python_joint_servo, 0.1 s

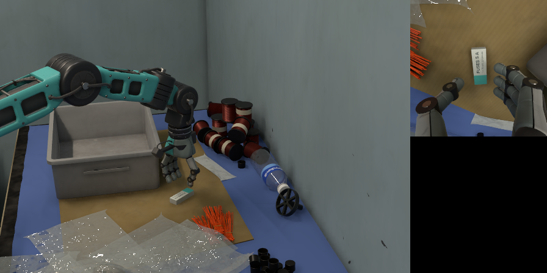R joints -29 73 46 -2 61 -100, 600 323 63, -1 1 -100, -65 76 1, 40, tips 0 -28 122, 19 27 123, 0 27 123, -19 27 123. Camera 402 -1242 877, 15 90 -40, 98 -18 -3
arm.servo_j([-0.500, 1.271, 0.809, -0.030, 1.061, -1.747])
arm.gripper.move(0.040)
arm.move_thumb(0.000, -0.028, 0.122)
arm.move_index(0.019, 0.027, 0.123)
arm.move_middle(0.000, 0.027, 0.123)
arm.move_ring(-0.019, 0.027, 0.123)

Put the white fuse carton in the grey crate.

arm.servo_j([-0.500, 1.303, 0.797, -0.035, 1.045, -1.743])
arm.gripper.move(0.041)
